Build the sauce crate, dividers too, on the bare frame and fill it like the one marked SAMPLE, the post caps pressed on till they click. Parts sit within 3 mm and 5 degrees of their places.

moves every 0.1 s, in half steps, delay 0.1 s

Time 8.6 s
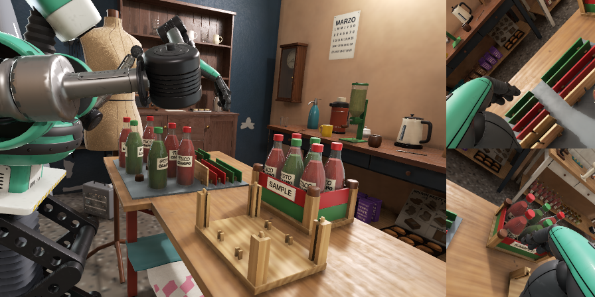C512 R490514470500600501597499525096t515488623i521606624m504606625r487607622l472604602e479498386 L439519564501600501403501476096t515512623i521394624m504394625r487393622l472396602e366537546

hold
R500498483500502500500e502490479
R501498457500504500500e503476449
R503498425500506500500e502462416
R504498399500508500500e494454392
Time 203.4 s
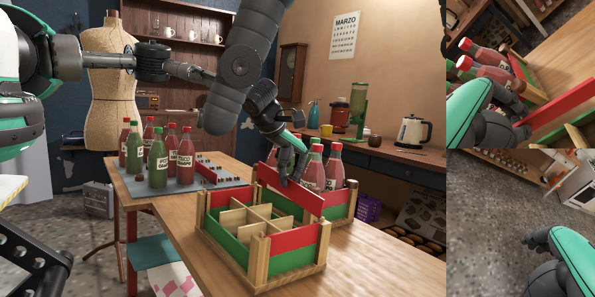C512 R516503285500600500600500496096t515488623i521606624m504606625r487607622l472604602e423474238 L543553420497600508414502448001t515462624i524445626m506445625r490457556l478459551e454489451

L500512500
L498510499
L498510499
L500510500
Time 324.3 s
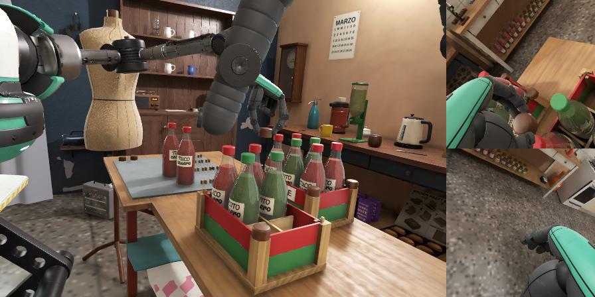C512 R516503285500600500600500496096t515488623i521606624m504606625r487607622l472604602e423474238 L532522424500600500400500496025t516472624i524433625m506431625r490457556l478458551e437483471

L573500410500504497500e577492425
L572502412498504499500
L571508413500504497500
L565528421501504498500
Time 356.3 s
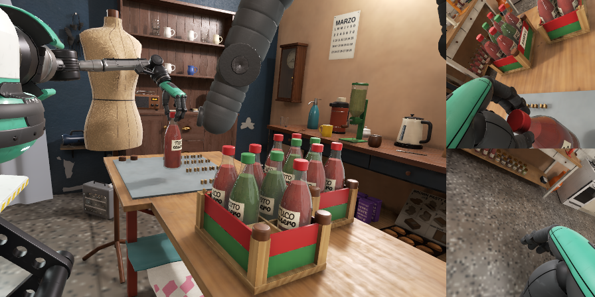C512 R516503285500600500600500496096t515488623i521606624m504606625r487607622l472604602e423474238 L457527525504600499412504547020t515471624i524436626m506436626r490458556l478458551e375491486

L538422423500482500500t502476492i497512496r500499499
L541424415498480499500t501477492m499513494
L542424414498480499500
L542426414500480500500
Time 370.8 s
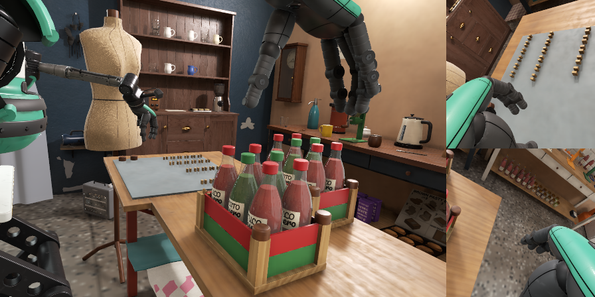C512 R523503338500600500597500524096t515488623i521606624m504606625r487607622l472604602e448474266 L427553536501600501479501402046t514484624i523422626m507423625r490460566l479461559e339493494

L429530587500490500500
L430530589500490500500
L429530587502488499500
L428530588502488499500
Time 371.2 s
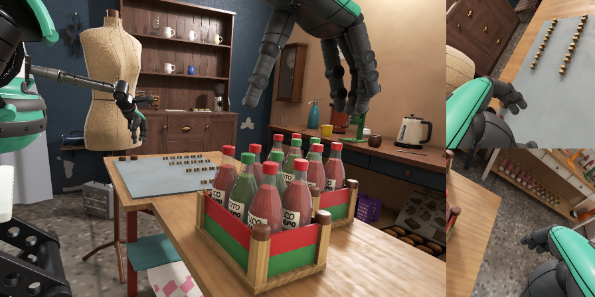C512 R524503338500600500597500524096t515488623i521606624m504606625r487607622l472604602e448474266 L414559553501600501486501401046t514484624i523422626m507423625r490460566l479461559e334494492

L428530588500488500500
L428530588500488500500
L429530587501488502500
L433534582501488502500
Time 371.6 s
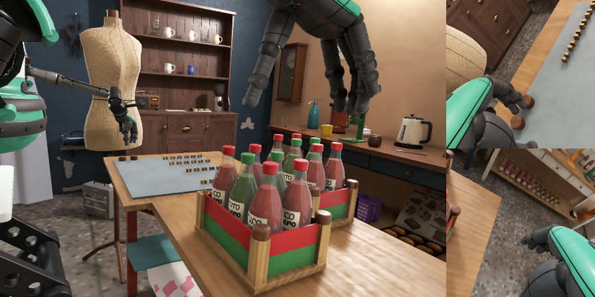C512 R523503338500600500597500524096t515488623i521606624m504606625r487607622l472604602e448474266 L399565571501600500494500400046t514484624i523422626m507423625r490460566l479461559e335495492

L440538574502490499500e528502515
L458544552502494499500e529500516
L480542527
L496528508501498502500
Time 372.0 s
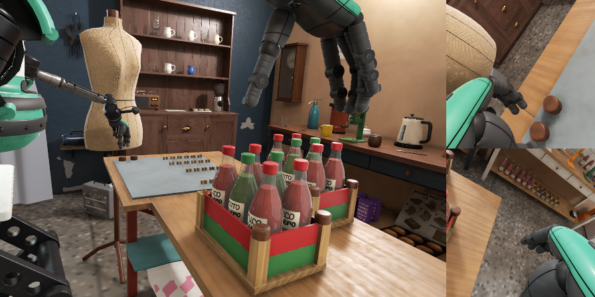C512 R523503338500600500597500524096t515488623i521606624m504606625r487607622l472604602e448474266 L390574582501600500498500400046t514484624i523422626m507423625r490460566l479461559e340495494

hold
hold
hold
L499516498
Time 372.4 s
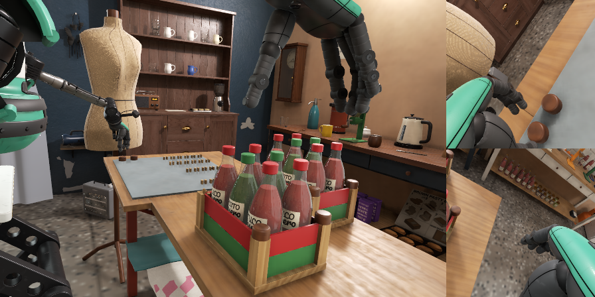C512 R524503338500600500597500524096t515488623i521606624m504606625r487607622l472604602e448474266 L390575582501600500499500400046t514484624i523422626m507423625r490460566l479461559e341495495

L498534497
L497542495
L498536497
L497530500
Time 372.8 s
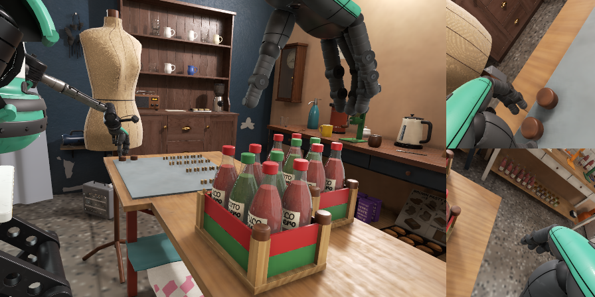C512 R524503338500600500597500524096t515488623i521606624m504606625r487607622l472604602e448474266 L390582582500600500499500400046t514484624i523422626m507423625r490460566l479461559e343497495

L499522498
L500512500
L500504500
hold
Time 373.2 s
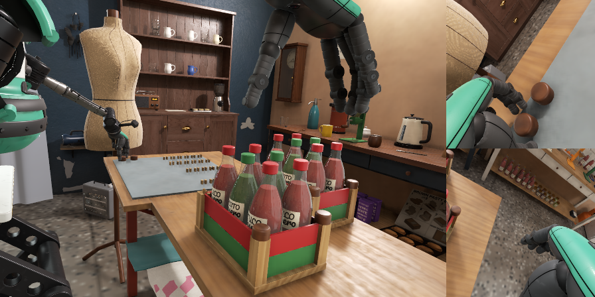C512 R524503338500600500597500524096t515488623i521606624m504606625r487607622l472604602e448474266 L390585582500600501499501400046t514484624i523422626m507423625r490460566l479461559e345498496

Lt501496500i500503500m500503500
Lt501491500i500509500m500509500
Lt501495500i500502500m500502500
Lt501483497i499508498m499507498r500500498l500500498
Lt500498500i500505500m500504500r499500500l501500500
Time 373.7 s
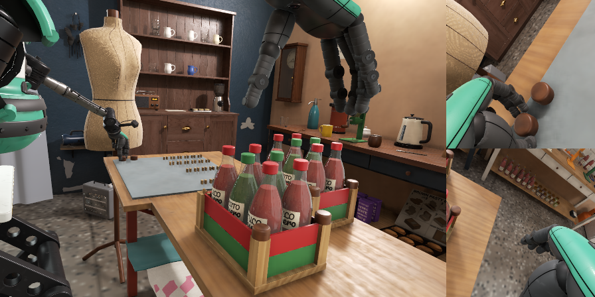C512 R524503338500600500597500524096t515488623i521606624m504606625r487607622l472604602e448474266 L390585582501600501499501400028t516472624i523430625m506429625r490460565l478461559e345498496

Lt499498500r500500501
Lt500493498i500503499m500503499r500499500
Lt502475492i499509497m499509496r500500497l500500498
Lt504464485i498514495m499514493
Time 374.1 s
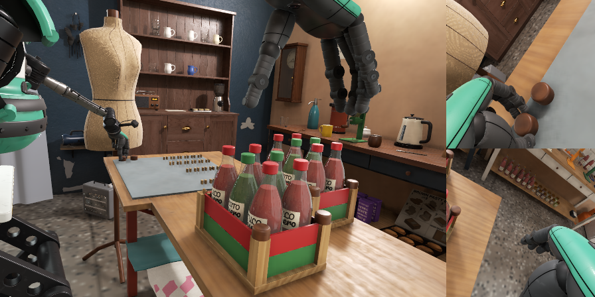C512 R524503338500600500597500524096t515488623i521606624m504606625r487607622l472604602e448474266 L390585582501600501499501400026t515472624i524431625m506431625r490459565l479461559e345498496

Li498516495m499515494r500500497l500500497
Li498517495m500516494r500500497l501500498
Lt504469487l501499498
Lt503471488i498515495m500515494r500500497l501499498
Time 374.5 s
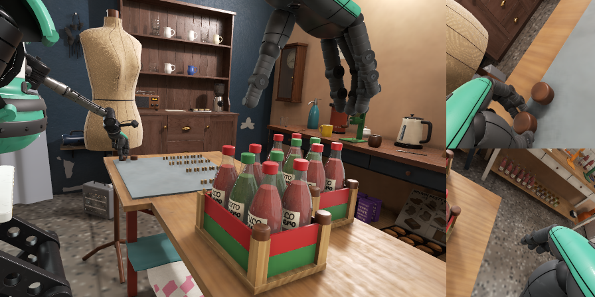C512 R524503338500600500597500524096t515488623i521606624m504606625r487607622l472604602e448474266 L390585582501600501499501400024t516470623i524431625m506431625r490460561l479460555e345498496

L500496500t502476491i498513496m500512495l500500498
L502474499t502479493i498511497m500510496r500499497l500500498
L504452492t502481494i499510498m500509497l500500498
L518440473500504500500t502482494i499509498r500499498l500499498
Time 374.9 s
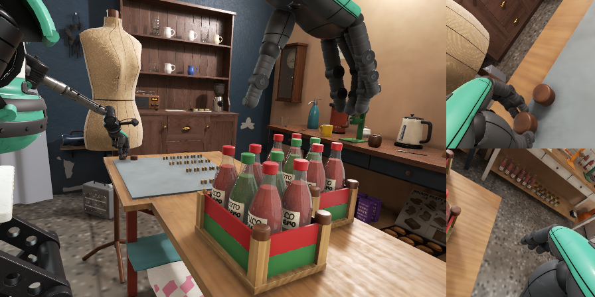C512 R524503338500600500597500524096t515488623i521606624m504606625r487607622l472604602e448474266 L390581581501600501499501400025t516471624i523431625m506431625r490459558l479460553e342497495

L533442450500506500500t501482494m500508497r500499498
L550458428500508500500l500499499
L561474413500508500500t501479493i498511497m500510496r500499499l500499499
L565484405500510500500t502476491i498513496m500512495r499499499
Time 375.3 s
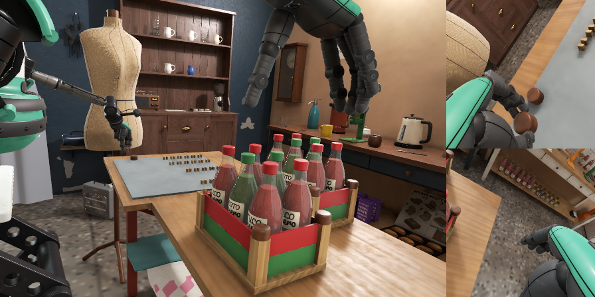C512 R523503338500600500597500524096t515488623i521606624m504606625r487607622l472604602e448474266 L401571565501600501494502400025t516471623i523431625m506431624r490458556l478458551e334495492

L566484402499510498500t502475491i498514496
L566484402497510500500t503472489i498516495m500515495r500499499
L566486402498508501500t503471489
L567486404498510501500
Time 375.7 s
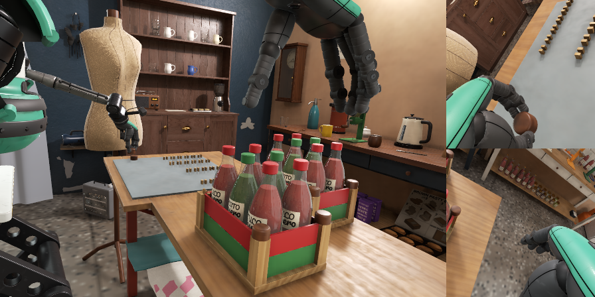C512 R523503338500600500597500524096t515488623i521606624m504606625r487607622l472604602e448474266 L412568548501600502488502401025t516471623i523431625m506431624r490457556l478458551e333495491

L567486404498510501500t502472489i498515496
L567484404497510500500t502474490m499513495
L565484405497510500500t502476492i499513497m499512496e533492519
L565484405500510500500t502477492m500512496e544486520
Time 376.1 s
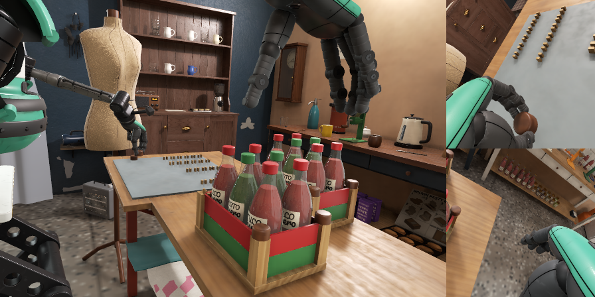C512 R523503338500600500597500524096t515488623i521606624m504606625r487607622l472604602e448474266 L427565526501600501480501402025t516471624i524431625m505431625r490457556l478458551e338495493

L565482405500510500500t502478493i499512497e554488521
L564484403498510501500t501480494i498511497m500511497
L565484405498508501500t501481494i498510497m500510497
L565484405498508501500t501482494m500509497
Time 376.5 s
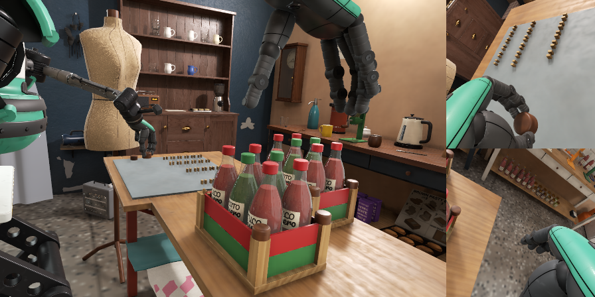C512 R524503338500600500597500524096t515488623i521606624m504606625r487607622l472604602e448474266 L439562508501600501475502403025t516472624i524432625m506431625r490457556l478458551e350492498

L565484405500510500500t501483495i499509498m500508497
L565484405499510498500t501482495e586486510
L565484405499510498500t502479493i499511497m500510496e596484503
L565482405500510500500e601486497
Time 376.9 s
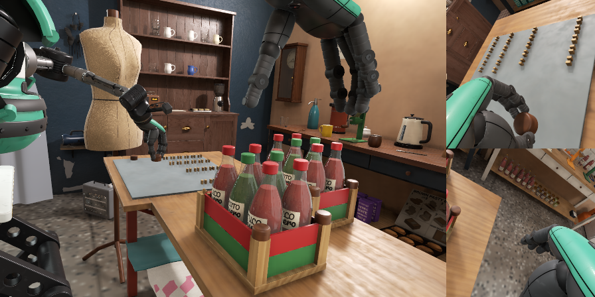C512 R523503338500600500597500524096t515488623i521606624m504606625r487607622l472604602e448474266 L452558489502600501468502405025t516472624i524432625m506431625r490457556l478458551e368490500

L564484403498510501500e605492489
L565484405498510501500e603492483
L565484405500510500500e602494474
L565482405499510498500e599496467
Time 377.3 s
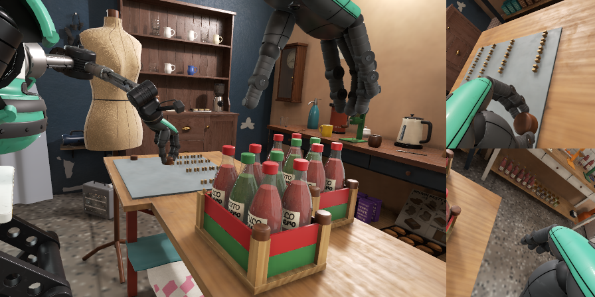C512 R524503338500600500597500524096t515488623i521606624m504606625r487607622l472604602e448474266 L465555469501600501462502408025t516472624i524432625m507431625r490457556l478458551e390488496

L564482403499510498500e595496462
L563484406500510500500e596500452
L565482405500510500500e591498445
L565482405499508498500e585498440
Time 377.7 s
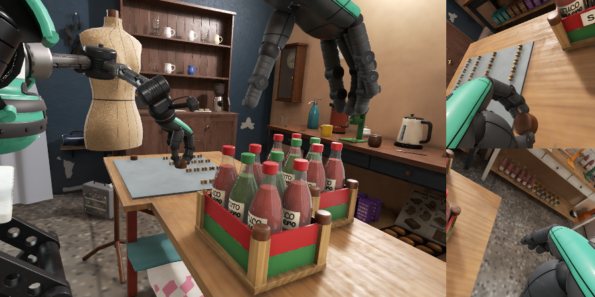C512 R524503338500600500597500524096t515488623i521606624m504606625r487607622l472604602e448474266 L479551449501600501456502410025t516472624i524432625m507431625r490457556l478458551e409488486

L562486404499508498500e578504437
L562490407500510500500e572504432
L556502416500510500500e561508434
L537520445e541512451
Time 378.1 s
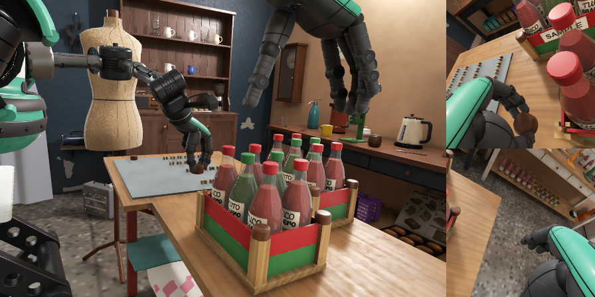C512 R524503338500600500597500524096t515488623i521606624m504606625r487607622l472604602e448474266 L491550430500600501450501413025t516472624i524432625m507431625r490457556l478458551e425489472

L519536475499502498500
L507528495
hold
hold
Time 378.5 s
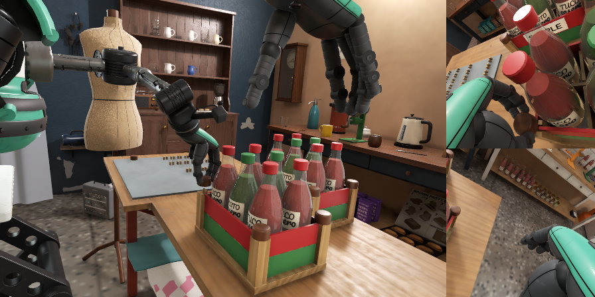C512 R524503338500600500597500524096t515488623i521606624m504606625r487607622l472604602e448473266 L494555427501600501449501414025t516472624i524432625m507431625r490457556l478458551e427491469

hold
L500504497
L499510496
L499510498
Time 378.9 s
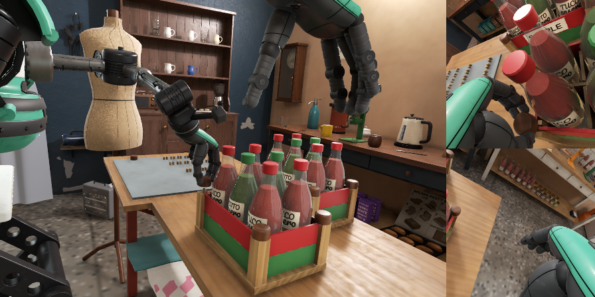C512 R524503338500600500597500524096t515488623i521606624m504606625r487607622l472604602e448473266 L494556426501600501449501414025t516472624i524432625m507431625r490457556l478458551e427492469

L498506501
L500506503
L500506503
L500506503
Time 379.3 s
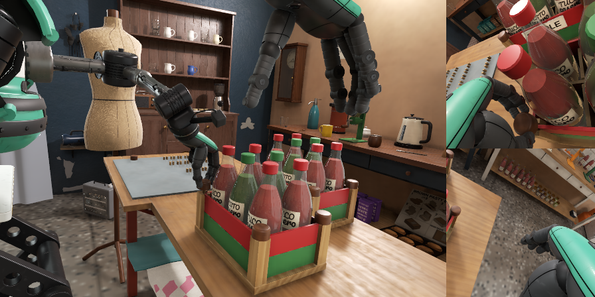C512 R524503338500600500597500524096t515488623i521606624m504606625r487607622l472604602e448473266 L494558427501600501449501414025t516472624i524432625m507431625r490457556l478458551e427493469

L500506503t503475491i497513496m499512496
L500508500t505464484i497519494m499517493r499500500
L500508500t505463483m499518493
L500508500t504462482i498520493m500518492
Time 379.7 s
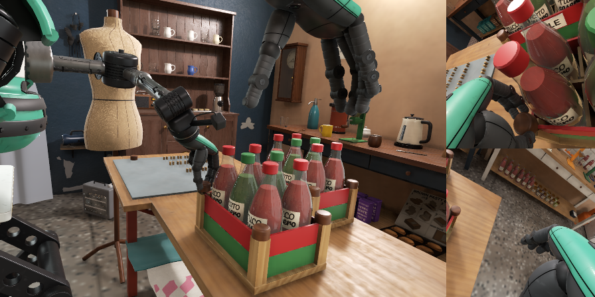C512 R524503338500600500597500524096t515488623i521606624m504606625r487607622l472604602e448473266 L494559427501600501449501414024t517471624i524432625m506432625r490457556l478458551e427493469

L500508500i497521493
L500512500
L500512500
L498514501
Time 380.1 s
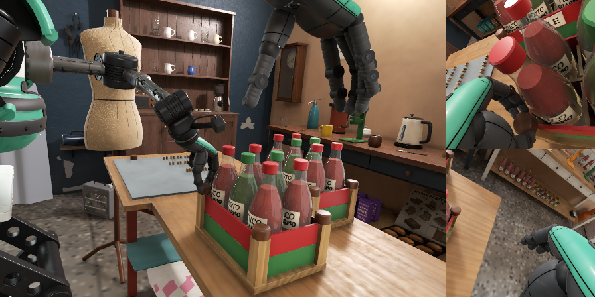C512 R523503338500600500597500524096t515488623i521606624m504606625r487607622l472604602e448473266 L494560427502600501449502414024t517471624i524432625m506432624r489457556l478458551e428494468

L498516501
L500516500
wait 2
L500506500
L498500501t502471488i498516495m499514495
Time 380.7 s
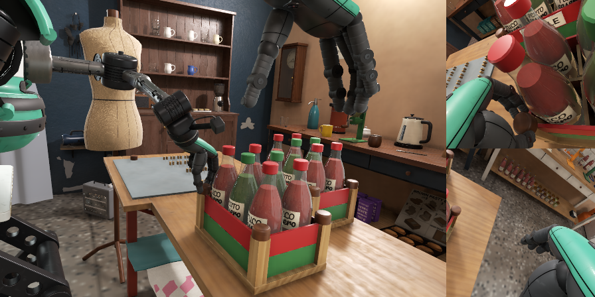C512 R523503338500600500597500524096t515488623i521606624m504606625r487607622l472604602e448473266 L494561427502600501449502414024t517471624i524432625m506432624r489457556l478458551e428494468

L500500500t500490498i499506499m500505499
L500498500t500501500i500499500m500499500
L498492501
L498486501
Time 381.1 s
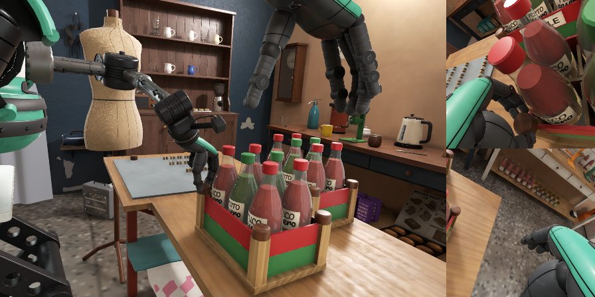C512 R524503338500600500597500524096t515488623i521606624m504606625r487607622l472604602e448474266 L494560427501600501449501414027t517473624i524430625m506430625r489457556l478458551e427494469

L500480500e500484500
L500480500t498499500m500500501r501502510l501503509
L500486500t498494499i500503500m500502500r501502509l501503508
L500494500t499488497i499506499m500505499r500501504l501501504
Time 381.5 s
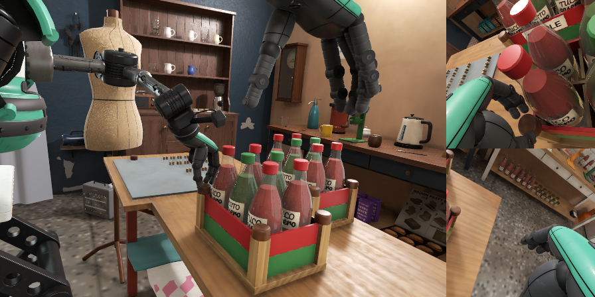C512 R524503338500600500597500524096t515488623i521606624m504606625r487607622l472604602e448473266 L494557427501600501449501414027t516472624i524431625m506430625r490459561l479461555e427492469

Lt499503500i500501500m500501500r500500502l500500502
Lr500500502
L498496501t499509502r500500502
L495478506r500500502
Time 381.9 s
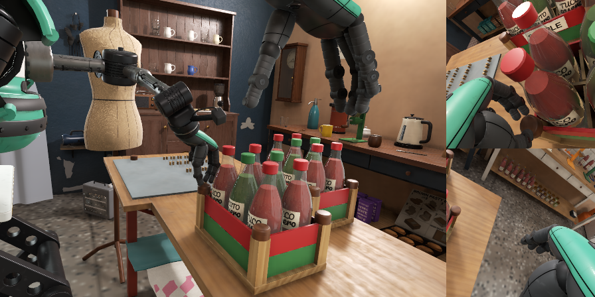C512 R524503338500600500597500524096t515488623i521606624m504606625r487607622l472604602e448473266 L494556427501600501449501414025t515472624i524433625m506432625r490459565l479461559e427492469

L488460518t500504500i500496500m500497500
L473466548500498500500t500509500i500491500m500491500
L455486578500496500500t500509500i500491500e443484562
L445504595500496500500e429490570
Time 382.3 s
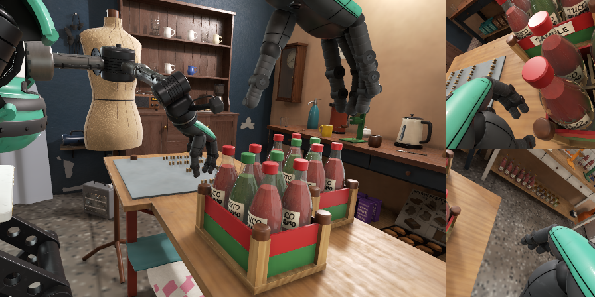C512 R524503338500600500597500524096t515488623i521606624m504606625r487607622l472604602e448474266 L490550433501600501450502413038t515479624i524426625m506426625r490459566l479461559e420488477

L444510598500496500500e421494568
L444512598501496502500e418500561
L443510596501494502500e413500554
L443510596e409500547
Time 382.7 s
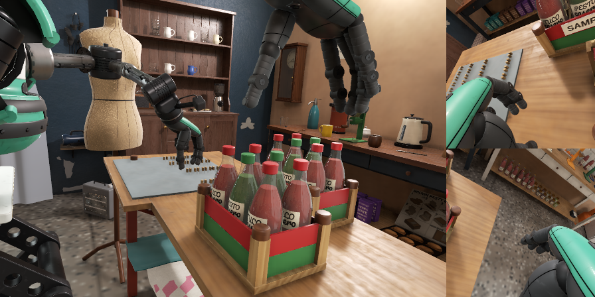C512 R524503338500600500597500524096t515488623i521606624m504606625r487607622l472604602e448474266 L479552454501600501452502412046t515484624i524423625m506423625r490459566l479461559e403488490

L444512598500494500500e407500541
L444512598e405502533
L446512597500494500500e404504527
L445510595e405504518
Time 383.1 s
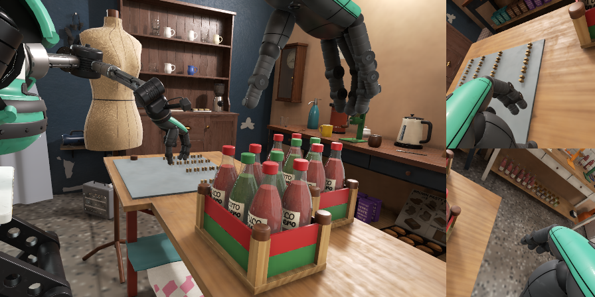C512 R524503338500600500597500524096t515488623i521606624m504606625r487607622l472604602e448474266 L466555476502600501456502410046t515484624i524423625m506423625r490459566l479461559e384488498

L443514596501496502500
L443510596501496502500
L444510598500494500500
L444512598500494500500
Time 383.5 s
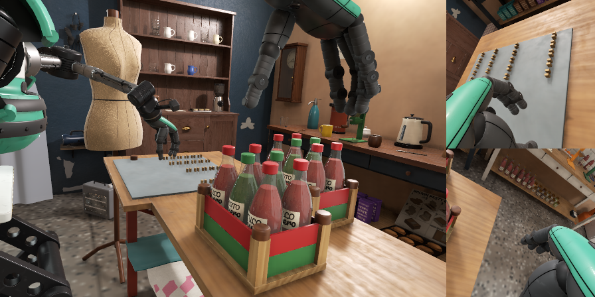C512 R524503338500600500597500524096t515488623i521606624m504606625r487607622l472604602e448474266 L456557494501600501458501409046t515484624i524423625m506423625r490459566l479461559e364490500

L444512598500494500500
L443510596e430502488
L443510596500496500500
L444510598500494500500
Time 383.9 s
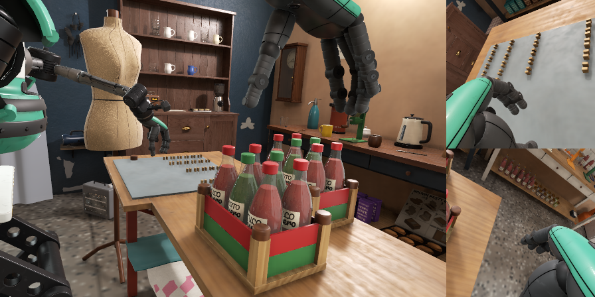C512 R523503338500600500597500524096t515488623i521606624m504606625r487607622l472604602e448474266 L444559514501600500461501408046t515484624i524423625m506423625r490459566l479461559e350492497

L443512596
L443512596502496499500
L444510598502494499500
L446510597
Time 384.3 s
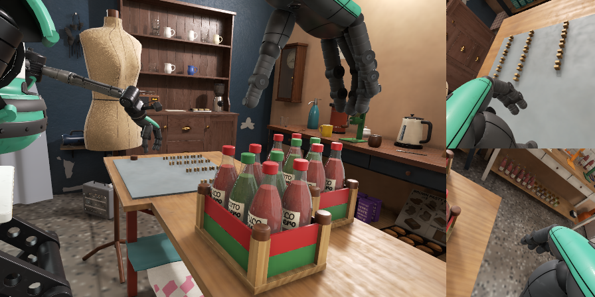C512 R523503338500600500597500524096t515488623i521606624m504606625r487607622l472604602e448474266 L432562537501600500465501406046t515484624i524423625m506423625r490459566l479461559e341494495

L445510595501496502500
L443512596501494502500
L444510598502494499500
L444510598502496499500
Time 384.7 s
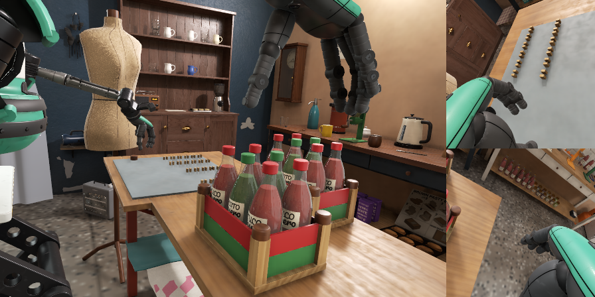C512 R524503338500600500597500524096t515488623i521606624m504606625r487607622l472604602e448474266 L422564554500600500468500405046t515484624i524423625m506423625r490459566l479461559e339494494

L443510596502496499500
L445512595500494500500e520496508
L445512595e534496513
L448514593503496500500e543498516
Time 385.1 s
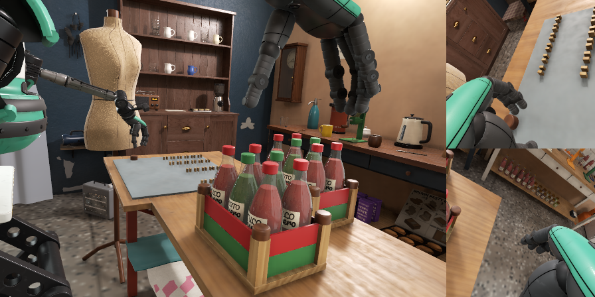C512 R523503338500600500597500524096t515488623i521606624m504606625r487607622l472604602e448474266 L409567577501600499471500404046t515484624i524423625m506423625r490459566l479461559e344494496

L451522583503496500500e548508515
L469532556
L485538528
L497528510
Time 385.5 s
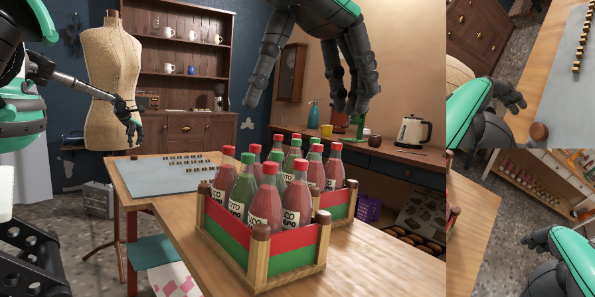C512 R524503338500600500597500524096t515488623i521606624m504606625r487607622l472604602e448474266 L402573589501600500473500404046t515484624i524423625m506423625r490459566l479461559e352496498

L500510503500498500500
hold
hold
L500516497
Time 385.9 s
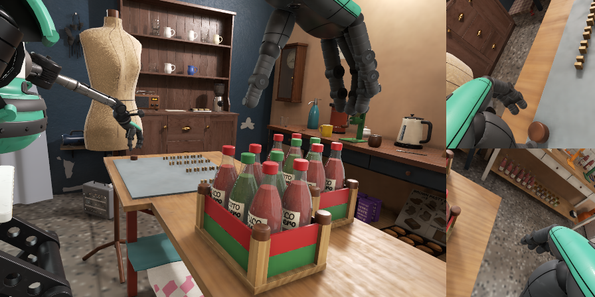C512 R523503338500600500597500524096t515488623i521606624m504606625r487607622l472604602e448474266 L402574589501600500473500404046t515484624i524423625m506423625r490459566l479461559e353497498

L498534497
L496542498
L496538498
L499530498
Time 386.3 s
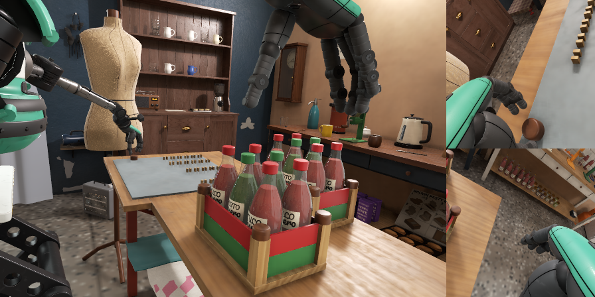C512 R524503338500600500597500524096t515488623i521606624m504606625r487607622l472604602e448474266 L401582589501600500473500404046t515484624i524423625m506423625r490459566l479461559e355500498

L500522500
L498512501
hold
hold
